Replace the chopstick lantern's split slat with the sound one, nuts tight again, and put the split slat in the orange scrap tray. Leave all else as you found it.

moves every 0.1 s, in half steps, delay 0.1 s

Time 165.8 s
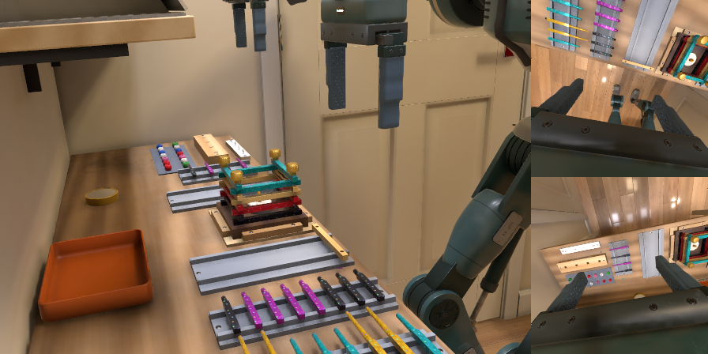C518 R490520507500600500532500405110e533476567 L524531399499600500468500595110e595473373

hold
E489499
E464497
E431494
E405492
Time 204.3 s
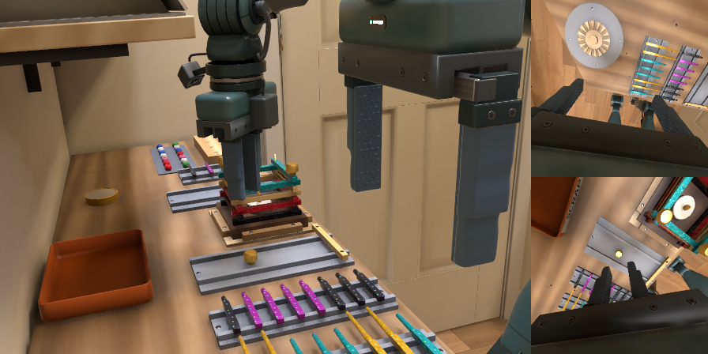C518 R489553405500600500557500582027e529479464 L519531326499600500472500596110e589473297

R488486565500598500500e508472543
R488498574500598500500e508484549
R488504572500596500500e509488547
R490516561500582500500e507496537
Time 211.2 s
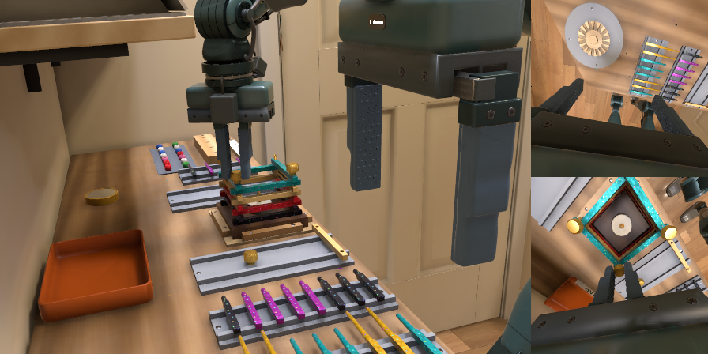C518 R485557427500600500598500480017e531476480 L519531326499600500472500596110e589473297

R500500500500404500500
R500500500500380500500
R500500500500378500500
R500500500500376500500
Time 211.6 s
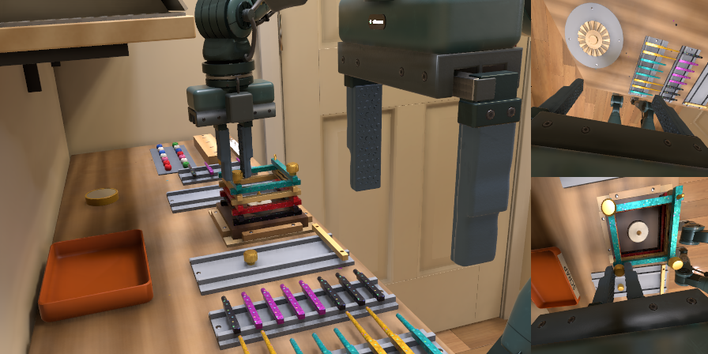C518 R485557427500600500589500546017e531479481 L519531326499600500472500596110e589473297

R500500500500376498500
R500500500500378498500e498508500
R500500500500376500500
R500500500500376500500
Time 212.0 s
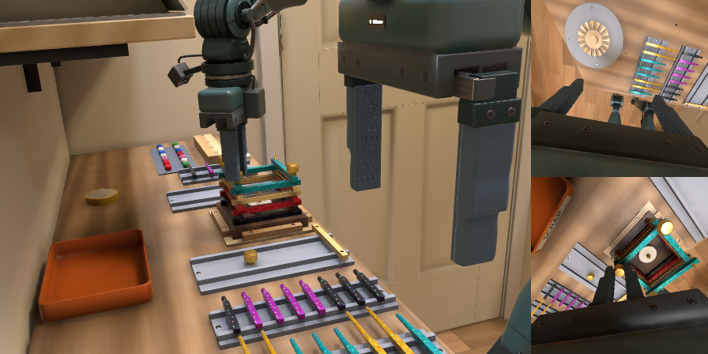C518 R485557427500600500520500598017e531482483 L519531326499600500472500596110e589473297

R500500500500374500500
R500500500500376500500
R500500500500376500500e501506504
R500500500500378500500
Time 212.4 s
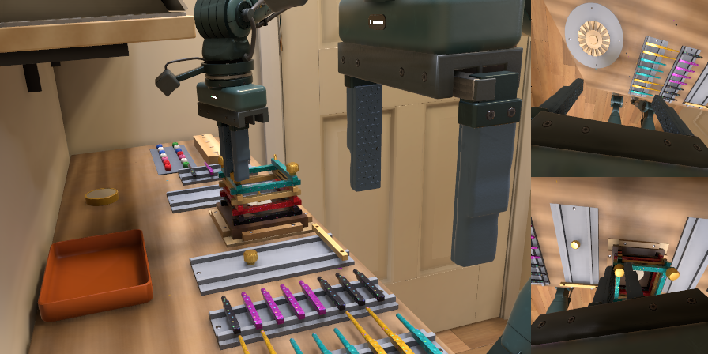C518 R485557427500600500435500576017e531484484 L519531326499600500472500596110e589473297

R500500500500376500500
R500500500500376500500
R500500500500376500500
R500500500500376500500e500502502
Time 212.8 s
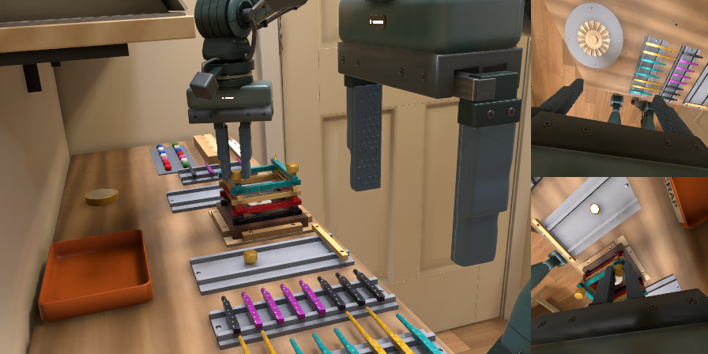C518 R485557427500600500400500497017e530486484 L519531326499600500472500596110e589473297

R500500500500374500500
R500500500500376500500
R500500500500378498500
R500500500500376500500
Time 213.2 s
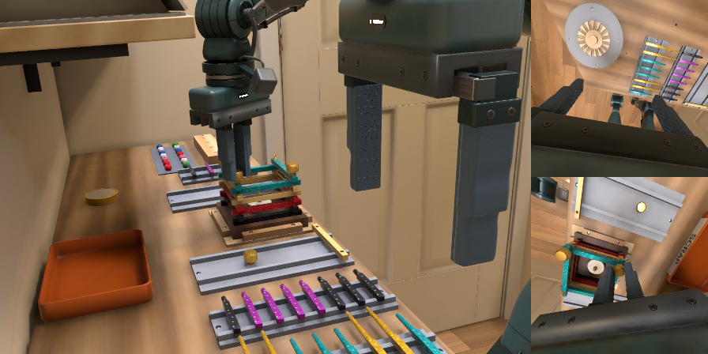C518 R485557428500600500441500419017e530487485 L519531326499600500472500596110e589473297

R500500500500376500500e500500500
R500500498500374500500
R500500498500394500510
R500500500500478500500
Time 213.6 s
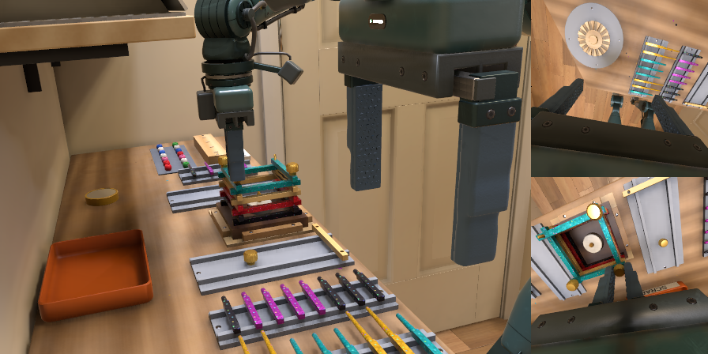C518 R485557428500600500526500403017e530488485 L519531326499600500472500596110e589473297

R500500500500566500500
R500500500502612500500
R500500500500624500500
R500500500500624500500e502488500
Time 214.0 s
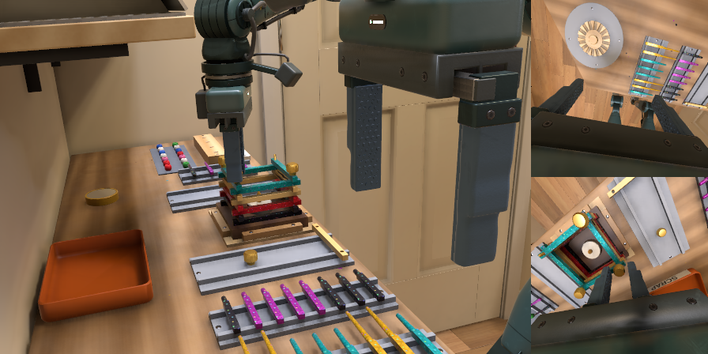C518 R485557427500600500481500402027e530488485 L519531326499600500472500596110e589473297

R500500500500624500500
R500500500500622500500
R500500500500624500500
R500500500500622500500
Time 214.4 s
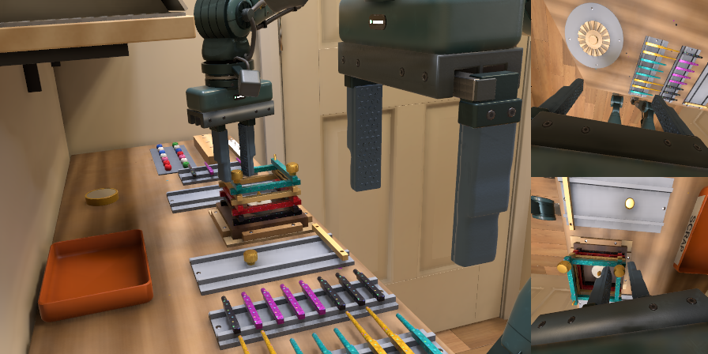C518 R485557427500600500412500453027e530487484 L519531326499600500472500596110e589473297

R500500500500624500500e502488498
R500500500500624500500
R500498500500624502500
R500498500500624502500
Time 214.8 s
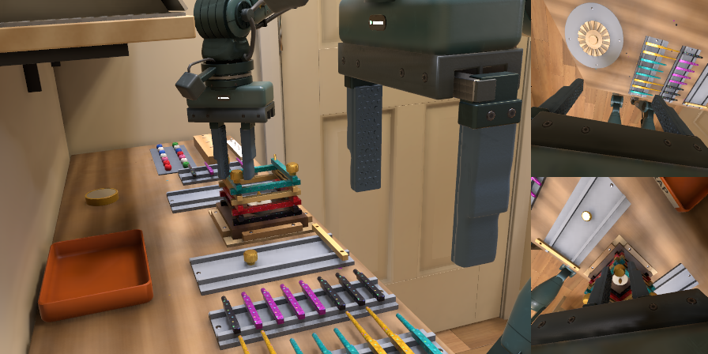C518 R485557427500600500409500540027e531485484 L519531326499600500472500596110e589473297

R500500500500622500500
R500502500500624500500e501486494
R500500500500622500500
R500498500500622500500
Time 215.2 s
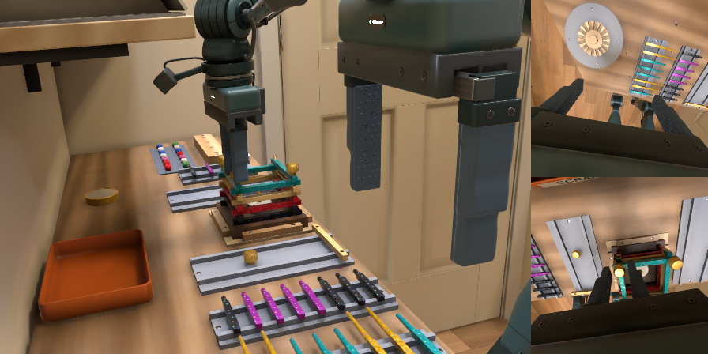C518 R485557427500600500474500597027e531483483 L519531326499600500472500596110e589473297

R500500502500622500500
R500500500500624500500
R500500500500624500500e500484492
R500500500500624500500
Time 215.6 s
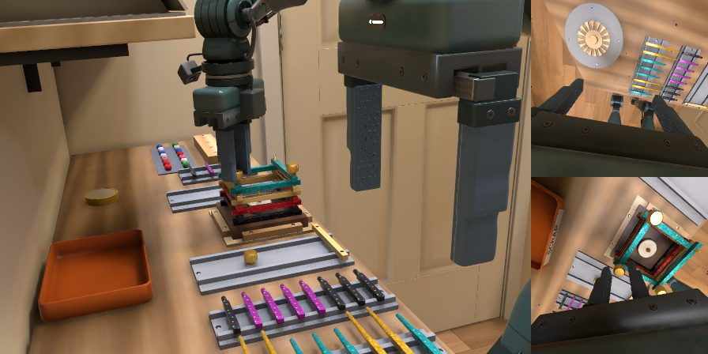C518 R485557427500600500559500581027e531481483 L519531326499600500472500596110e589473297

R500500500500624500500
R500500500500622500500
R500500500500616500484
R500500500500578500500
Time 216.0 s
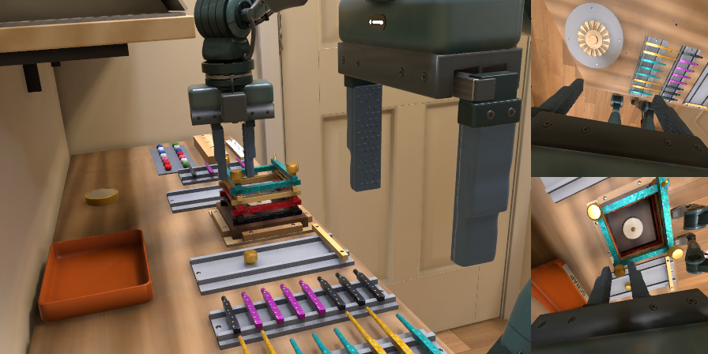C518 R485557427500600500600500506027e531478481 L519531326499600500472500596110e589473297

R500500500500536500500
R500500500500510500500
hold
R500500500500500500493
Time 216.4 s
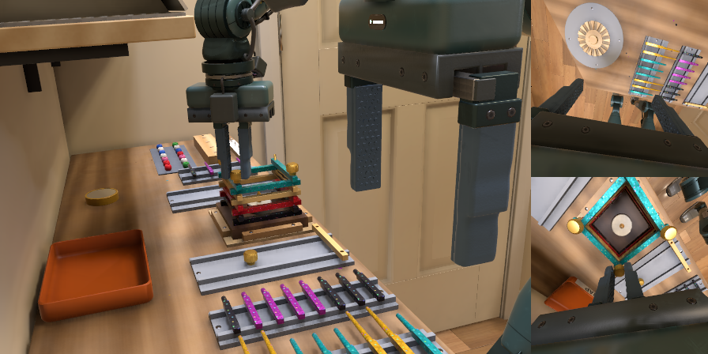C518 R485557427500600500598500480017e531477481 L519531326499600500472500596110e589473297

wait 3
R500500500500450500500
R500500500500400500500
R500500500500378500500e498508502
R500500500500376500500
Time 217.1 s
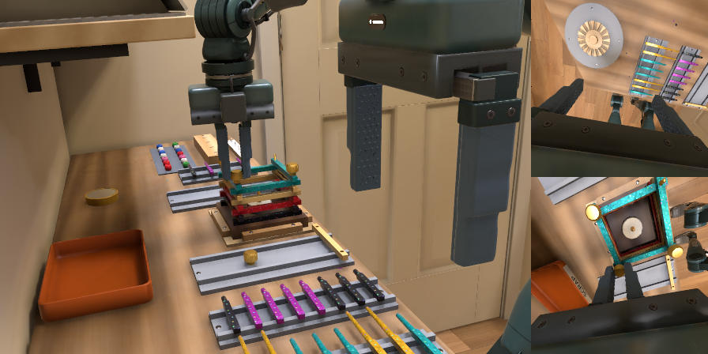C518 R485557427500600500597500525017e531479481 L519531326499600500472500596110e589473297

R500500500500376500500
R500500500500378500500
R500500500500376500500
R500500500500376500500
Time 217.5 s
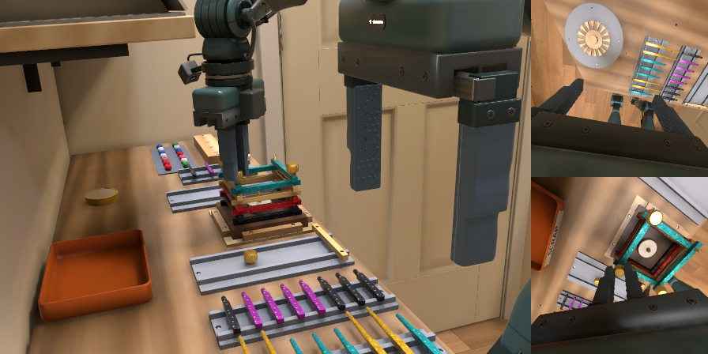C518 R485557427500600500541500591017e531481482 L519531326499600500472500596110e589473297

R500500500500374500500
R500500500500376500500e500502502
R500500500500378500500
R500500500500376500500
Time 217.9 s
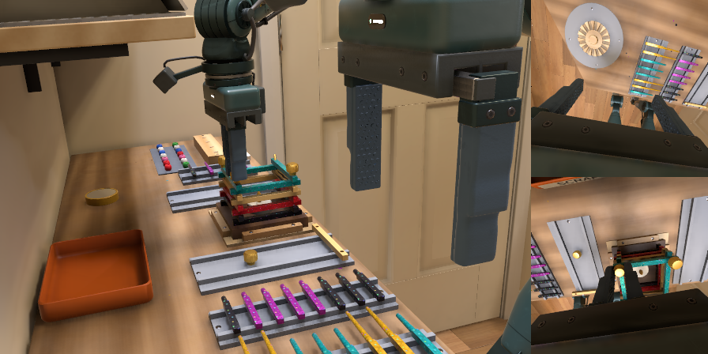C518 R485557427500600500453500588017e531483483 L519531326499600500472500596110e589473297

R500500500500376500500
R500500500500374500500
R500500500500376500500
R500500500500376500500
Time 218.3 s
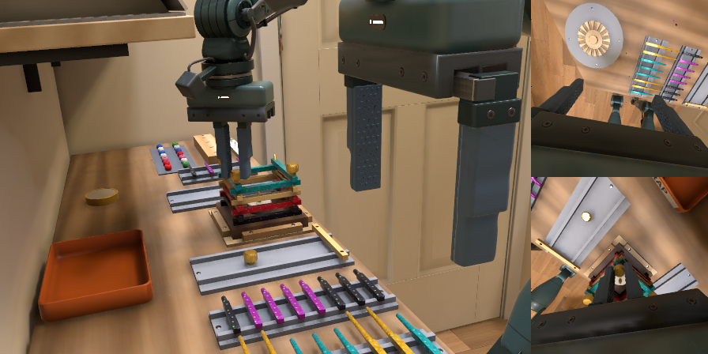C518 R485557427500600500402500518017e531485484 L519531326499600500472500596110e589473297

R500500500500378500500e500502500
R500500500500376500500
R500500500500374500500
R500500500500374500500
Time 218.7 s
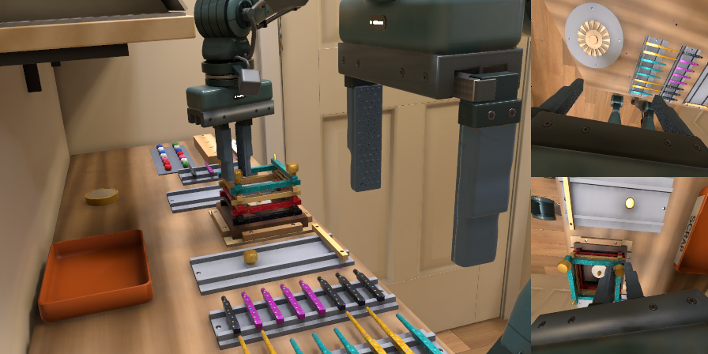C518 R485557427500600500424500435017e530487484 L519531326499600500472500596110e589473297

R500500500500374500500
R500500500500376500500e500500500
R500500500500376500500
R500500498500392500510
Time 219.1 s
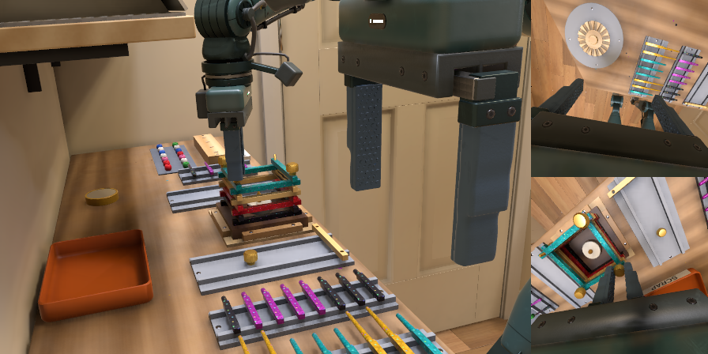C518 R485557428500600500503500400017e530488485 L519531326499600500472500596110e589473297

R500500498500474500500
R500500498500566500500
R500500500500614500500
R500500502500622500500
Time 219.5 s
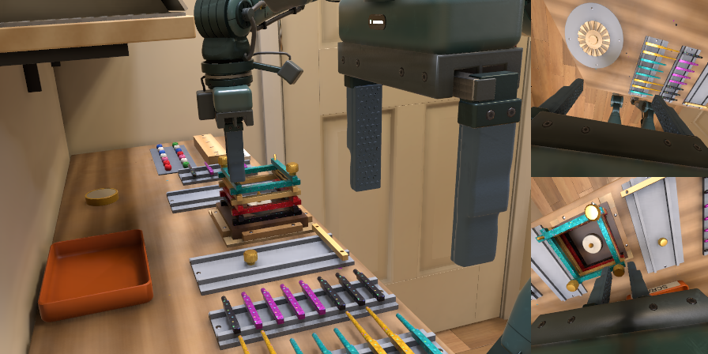C518 R485557427500600500503500400027e530489485 L519531326499600500472500596110e589473297

R500500502500624500500e499488496
R500500500500624500500
R500498498500622500500
R500500500500622500500
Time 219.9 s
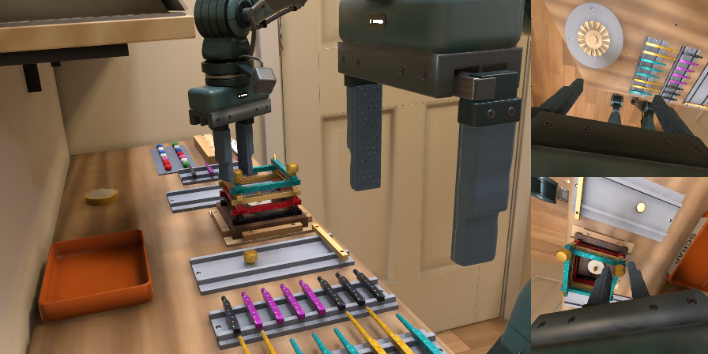C518 R485557427500600500424500435027e530487484 L519531326499600500472500596110e589473297

R500500500500624500500
R500500500500622500500e502488498
R500500500500624500500
R500500500500626502500
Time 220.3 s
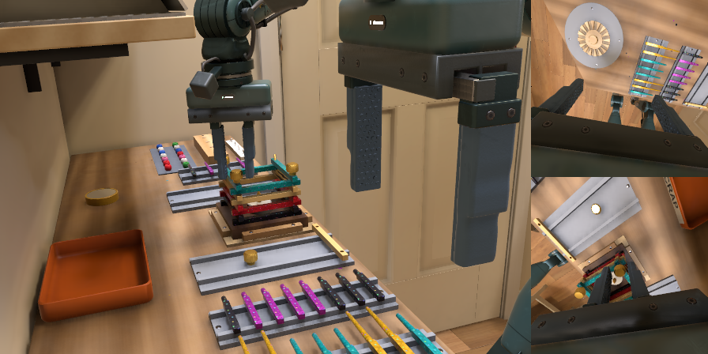C518 R485557427500600500402500518027e530486484 L519531326499600500472500596110e589473297

R500500500500624500500
R500500500500624500500
R500500500500624500500e501486496
R500500500500622500500
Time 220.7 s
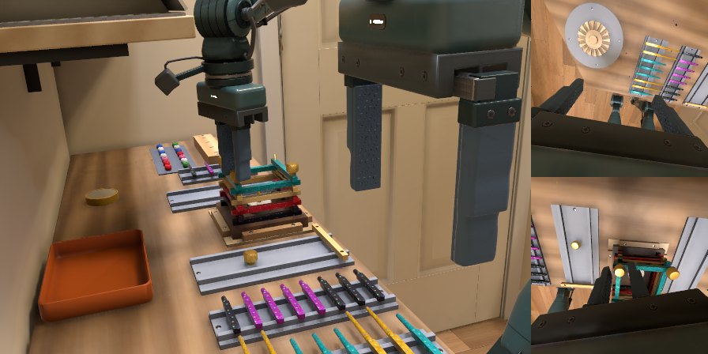C518 R485557427500600500453500588027e531484484 L519531326499600500472500596110e589473297

R500500500500624500500
R500500502502624500500
R500500500500622500500
R500498500500622500500
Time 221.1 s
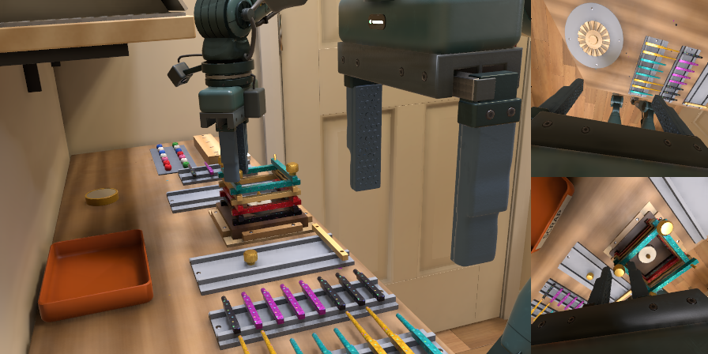C518 R485557427500600500539500592027e531482483 L519531326499600500472500596110e589473297

R500500500500624500500e500484492
R500500500500622500500
R500500500500624500500
R500500500500616500484
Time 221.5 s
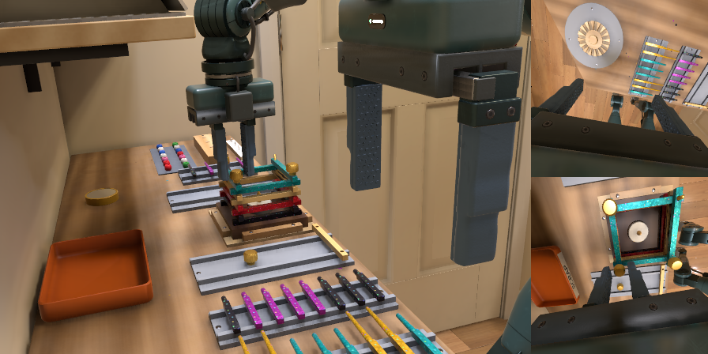C518 R485557427500600500596500527027e531479482 L519531326499600500472500596110e589473297

R500500500500578500500
R500500500500534500500
hold
hold
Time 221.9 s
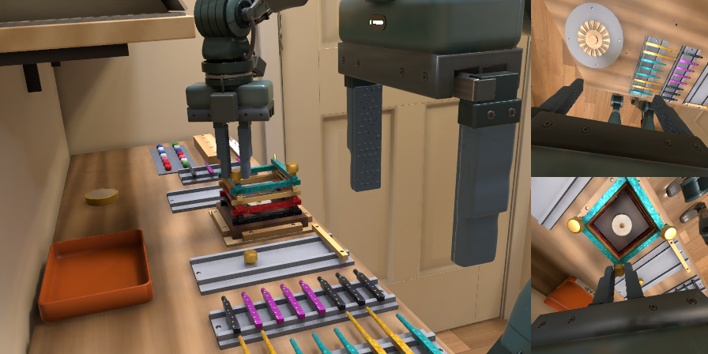C518 R485557427500600500598500480017e531477481 L519531326499600500472500596110e589473297

R500500500500500500493
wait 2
R500500500500450500500
R500500500500400500500
R500500500500378500500e499510504
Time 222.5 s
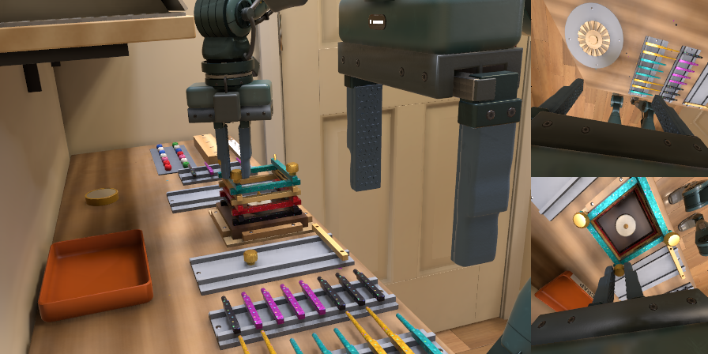C518 R485557427500600500600500503017e531478481 L519531326499600500472500596110e589473297

R500500500500376500500
R500500500500376500500
R500500500500376500500
R500500500500378500500
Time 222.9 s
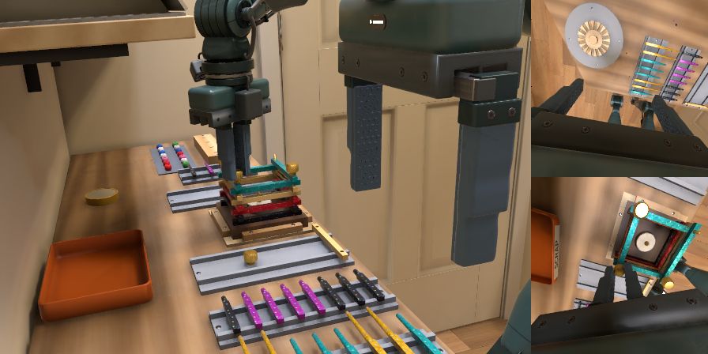C518 R485557427500600500560500580017e531480482 L519531326499600500472500596110e589473297

R500500500500376500500e501504504
R500500500500378500500
R500500500500378500500
R500500500500374500500
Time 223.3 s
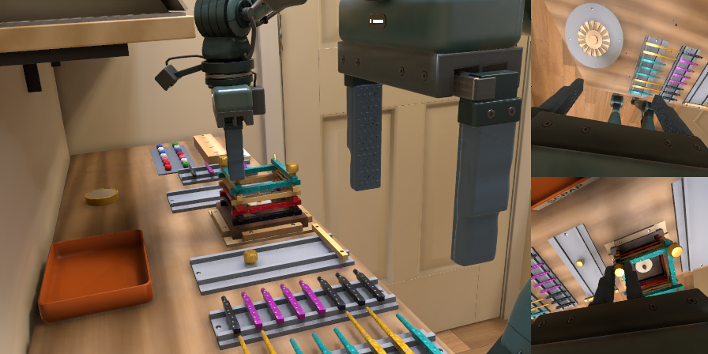C518 R485557427500600500475500597017e531482483 L519531326499600500472500596110e589473297

R500500500500374500500
R500500500500378500500
R500500500500376500500
R500500500500376500500e500504502
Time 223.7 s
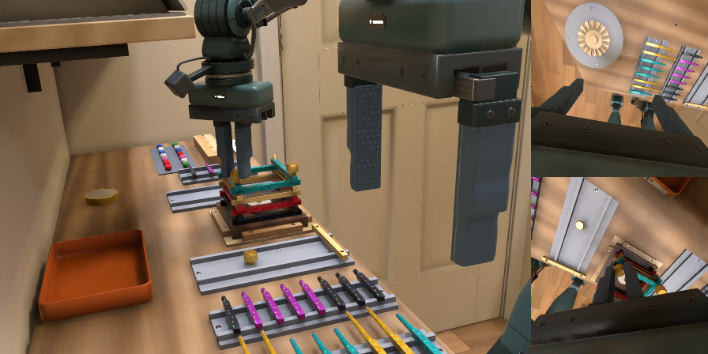C518 R485557428500600500408500540017e531485484 L519531326499600500472500596110e589473297

R500500500500376500500
R500500500500376500500
R500500500500376500500
R500500500500376500500
